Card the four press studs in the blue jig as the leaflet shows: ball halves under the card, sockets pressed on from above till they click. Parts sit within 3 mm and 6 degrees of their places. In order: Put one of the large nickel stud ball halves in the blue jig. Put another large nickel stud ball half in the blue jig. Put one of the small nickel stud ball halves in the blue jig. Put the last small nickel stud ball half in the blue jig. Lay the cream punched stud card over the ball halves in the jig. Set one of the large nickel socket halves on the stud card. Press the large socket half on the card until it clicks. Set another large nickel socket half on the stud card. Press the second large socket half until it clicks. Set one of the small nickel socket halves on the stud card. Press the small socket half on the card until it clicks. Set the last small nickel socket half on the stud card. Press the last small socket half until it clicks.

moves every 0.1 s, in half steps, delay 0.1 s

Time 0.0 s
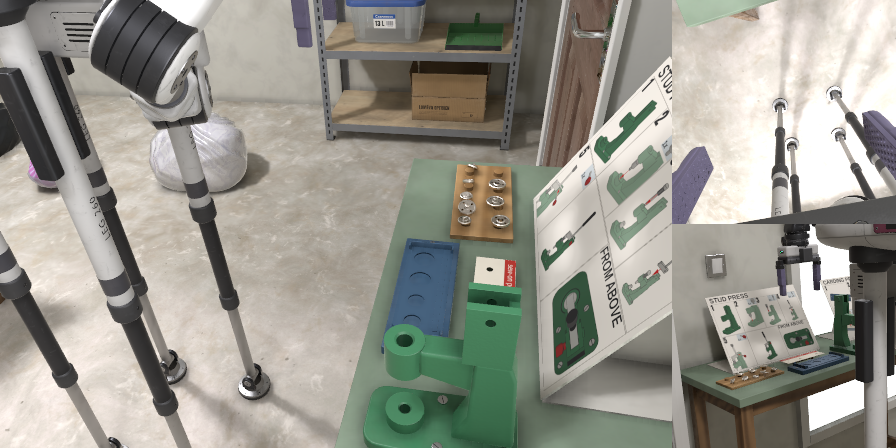C537 R485572468500600499471499404110e445548396

hold
R507506500
R519514502500502500500
R538528506500504500500
R556542509500506500500
R570554510500508500500
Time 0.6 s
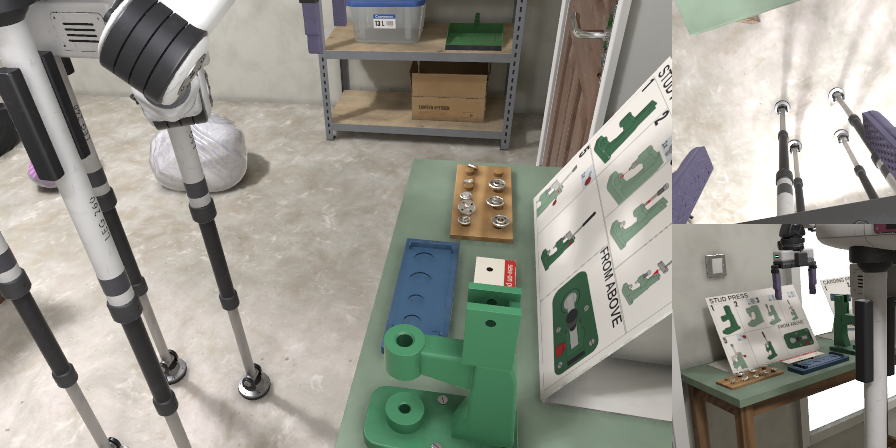C537 R491575469500600499470499405110e447548396

R580560510500510500500e540504513
R584564511501510498500
R586566512501510498500e564530511
R582562512501510498500e573546510
R574556511501510498500e563540513
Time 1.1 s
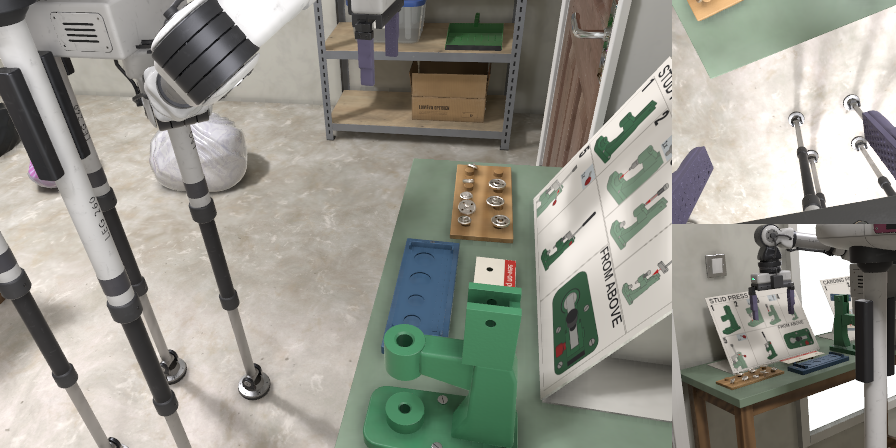C537 R511591472499600500462499408110e460552399

R558544509501508498500
R542530507
R525518504498502499500
hold
hold
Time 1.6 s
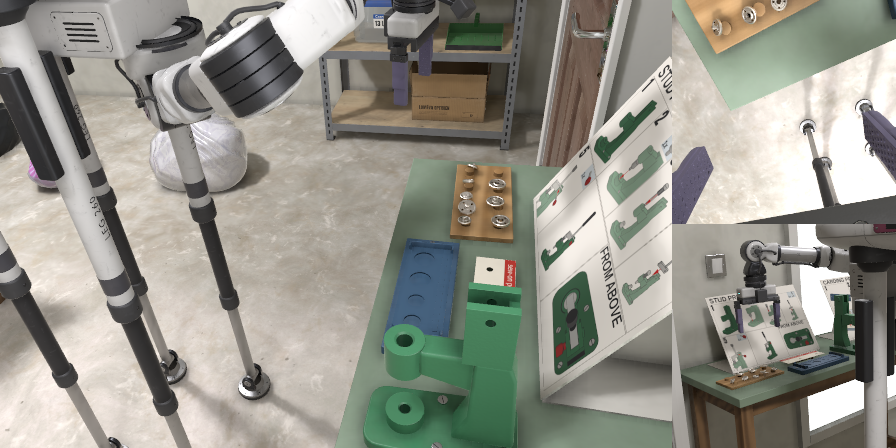C537 R522600474500600499458499409110e470558402

hold
hold
R509510494500506500460
R521520486500512500460
R535538474500520500460
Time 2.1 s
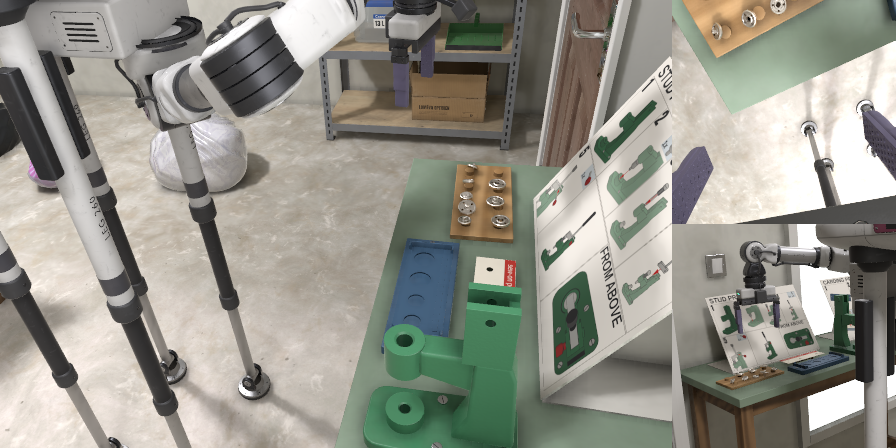C537 R524601473500600499455499411110e471558402

R547550465500526500500
R557562458500532500460
R564566455501536498460
R566570452501538498461
R566570452500538500500
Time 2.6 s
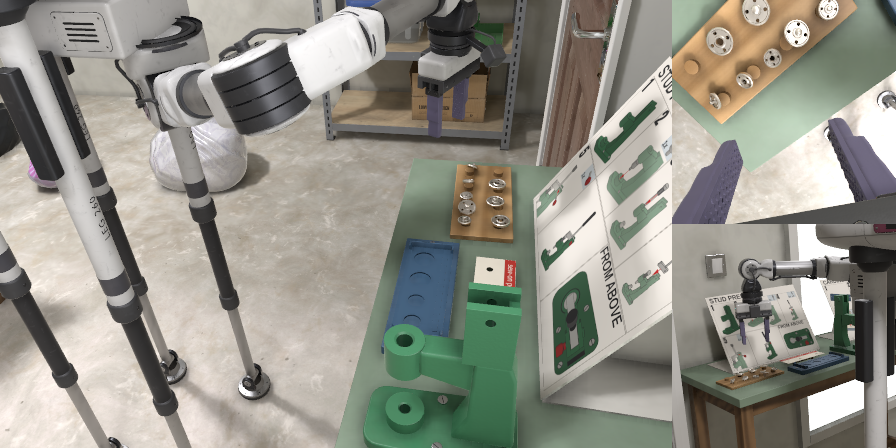C537 R537615463500600500434500425057e472563401

R568572453500538500500
R565572454498538499500
R556570459500534497500
R544564468500530497500
R527550481500520500500
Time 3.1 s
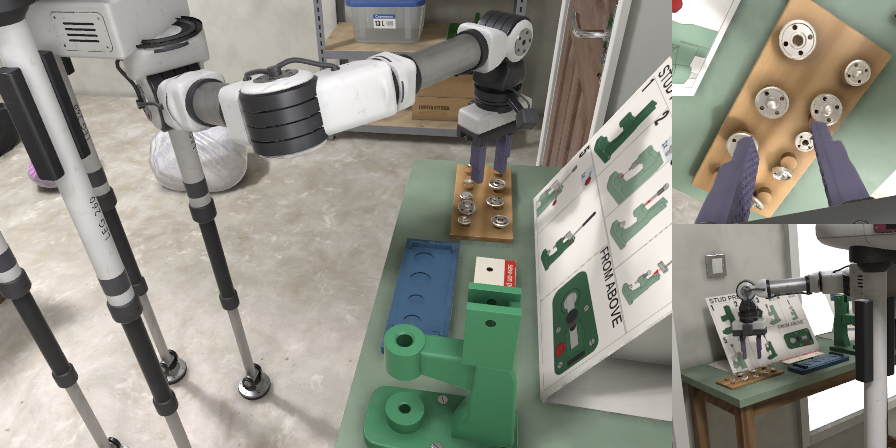C537 R552633452500600500413500450039e478572402

R513536492500512500500
R504520498
hold
hold
R500498500
hold
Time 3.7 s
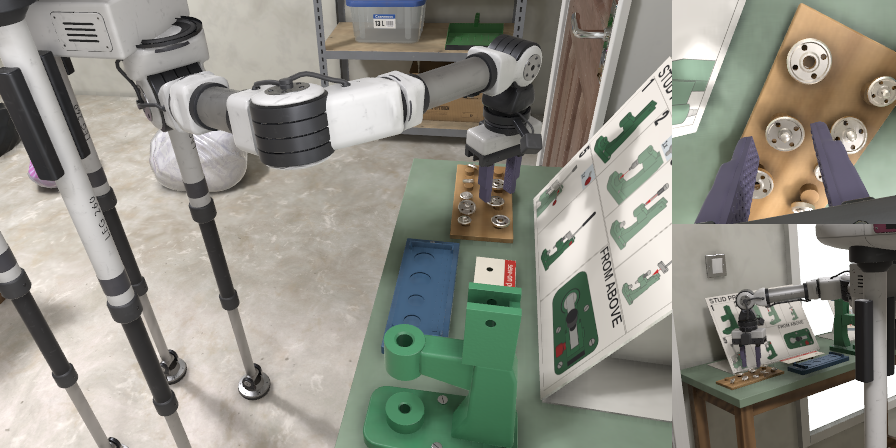C537 R555640451500600500410500457039e480576402

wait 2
R499510502
R499520502
R499522502
R500514500
R498506499
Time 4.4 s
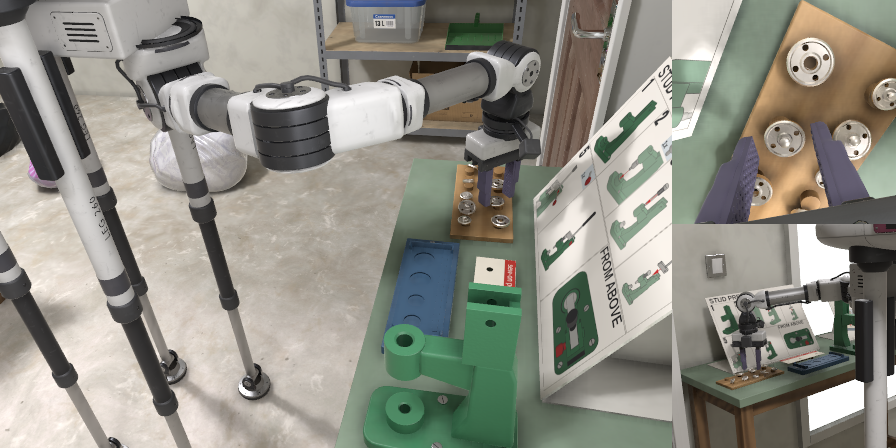C537 R555642451500600500410500457039e480577402

R498502499
R500502500500502500486
hold
R500500500
hold
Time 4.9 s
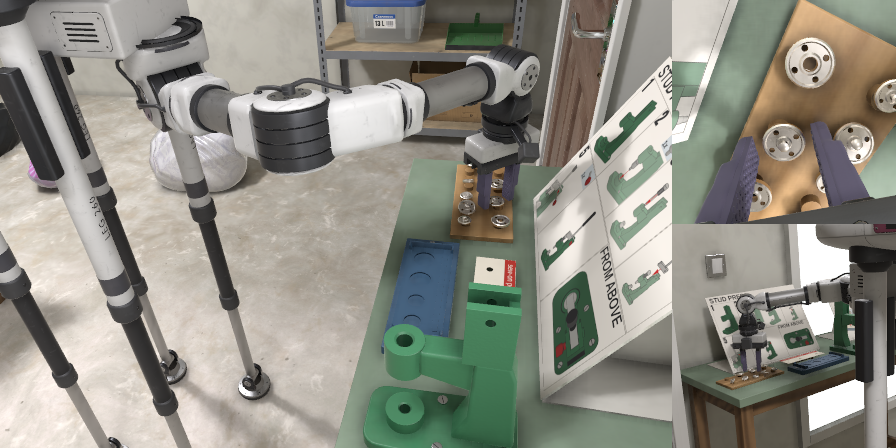C537 R555643451500600500409500458039e480578402

hold
hold
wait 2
R500486500
R496470495
R482460481500510500500
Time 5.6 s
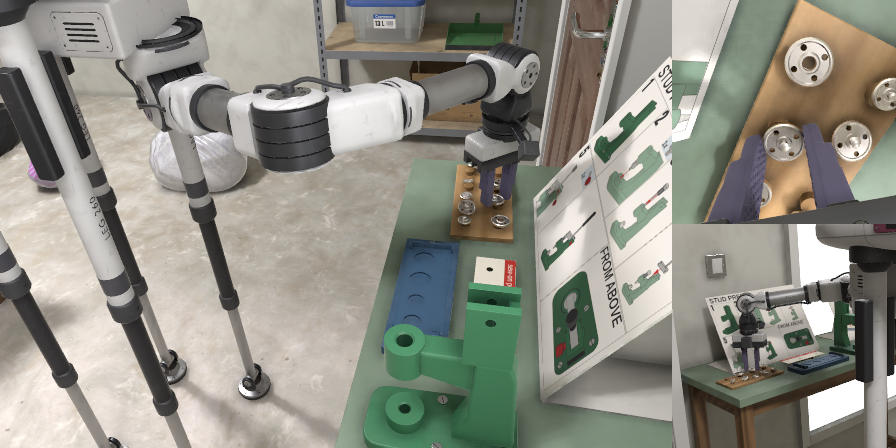C537 R555642451500600500409500458029e480577402

R462460464500522500500
R445470443500532500500
R432484431500538500500
R427494425502542501500
R424498425502542501500
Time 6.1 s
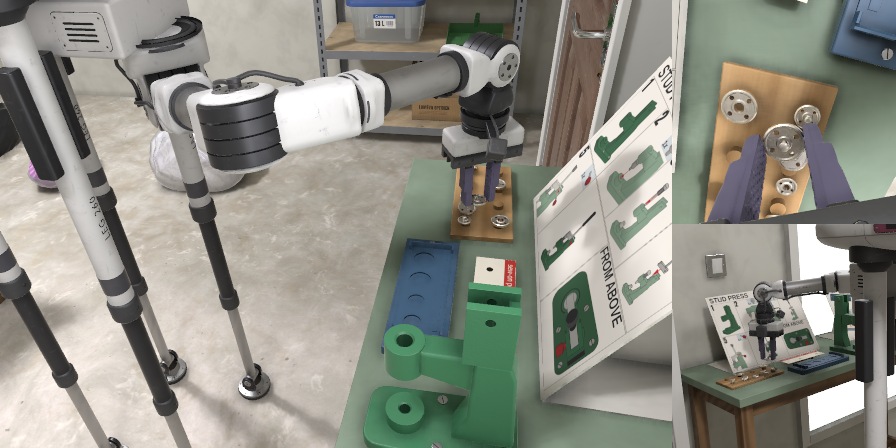C537 R543634438501600500402501481029e467572394

R425502423499542502500
R425504426499540502500
R435508433499536502500
R445514443502532501500
R465522463500522500500
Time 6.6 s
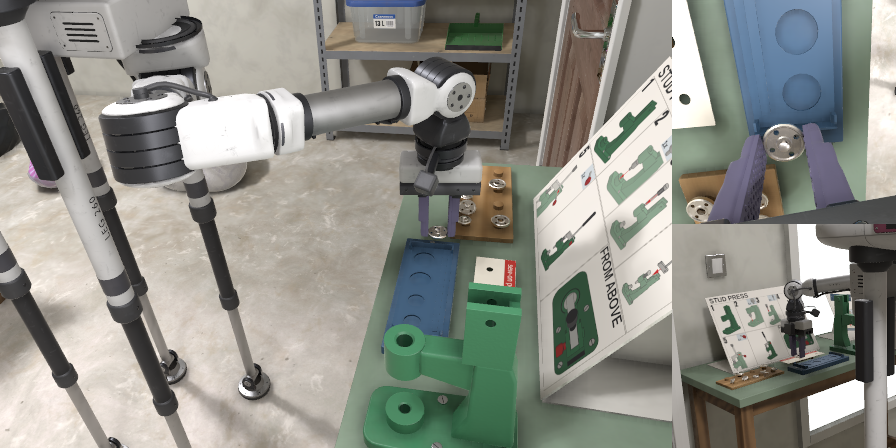C537 R525635420500600500401500515029e443570386

R482526481500514500500
R494518495
hold
hold
hold
hold
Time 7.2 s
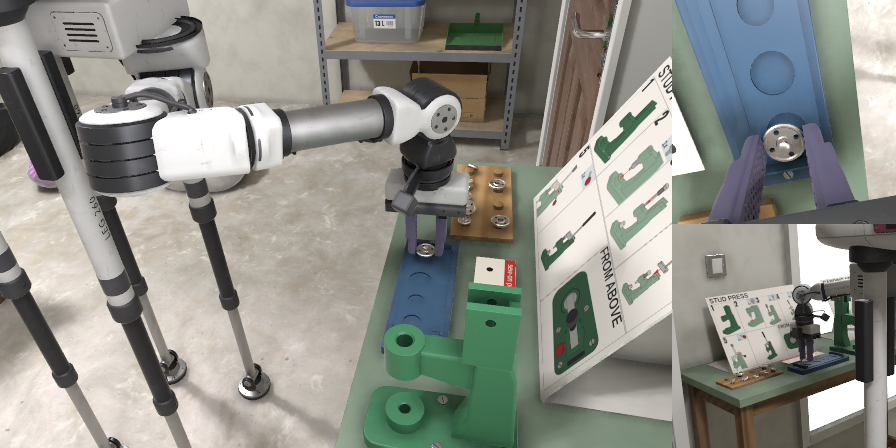C537 R521639417500600500403500524029e437571385

R499510502
R496520502
R496522502
R500516500
hold
hold
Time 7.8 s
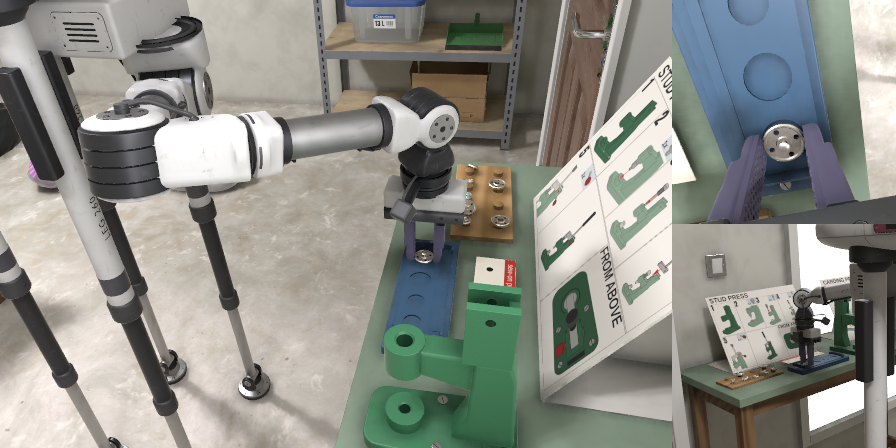C537 R520643417500600500403500524029e437573384

hold
R500500500500500500510
R500500500500500500507
hold
hold
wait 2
